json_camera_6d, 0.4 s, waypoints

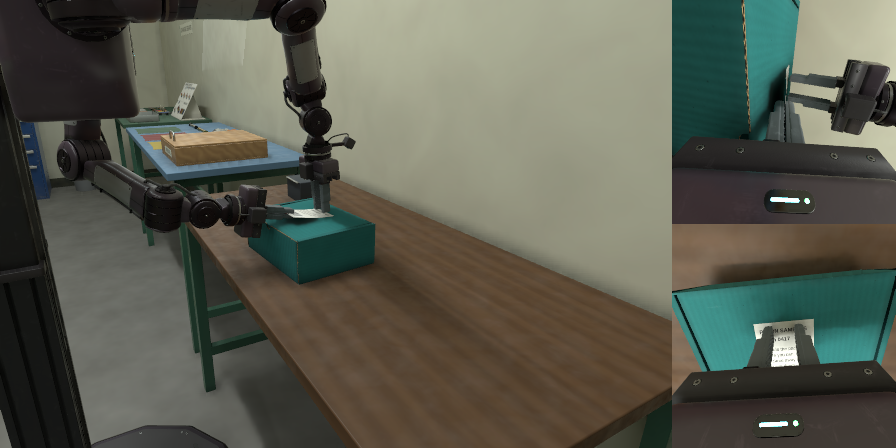R -35 -45 1125, 6 93 36, 55 27 -79, 25. L -114 -26 1077, 81 2 58, 18 -96 -21, 0. Base. Camera 446, 0 -94 -33
{"right": {"position": [-0.035, -0.045, 1.125], "rotation": [0.832, -0.247, 0.497, 0.552, 0.268, -0.790], "gripper": 0.025}, "left": {"position": [-0.114, -0.026, 1.077], "rotation": [-0.555, -0.274, 0.785, 0.177, -0.961, -0.211], "gripper": 0.000}, "base": [0.000, 0.000, 0.000]}

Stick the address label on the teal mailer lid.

{"right": {"position": [-0.035, -0.039, 1.127], "rotation": [0.832, -0.246, 0.497, 0.551, 0.269, -0.790], "gripper": 0.025}, "left": {"position": [-0.114, -0.026, 1.077], "rotation": [-0.555, -0.275, 0.785, 0.177, -0.961, -0.211], "gripper": 0.002}, "base": [0.000, 0.000, 0.000]}
